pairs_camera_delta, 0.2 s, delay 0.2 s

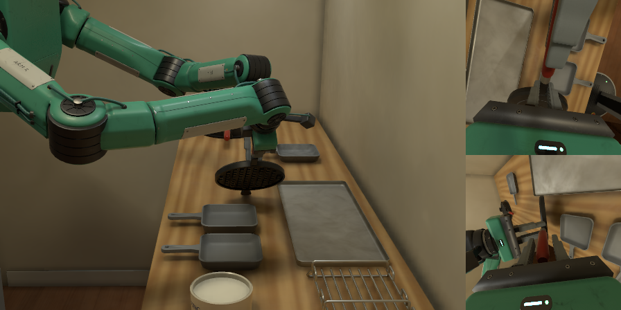R 56 -25 1371, -7 39 92, 10 92 -38, 36. L 51 2 1449, 2 100 0, -100 2 -8, 16. Base. Camera 617, 1 -95 -31

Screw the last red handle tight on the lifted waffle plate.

R: position x=-1 y=+0 z=+0 rotation rx=+3.6 ry=-19.2 rz=-45.8 | L: position x=+0 y=-3 z=+0 rotation rx=+0.0 ry=+0.1 rz=-0.1 grip=-16 | base forward=+0 left=+0 turn_left=+0.0
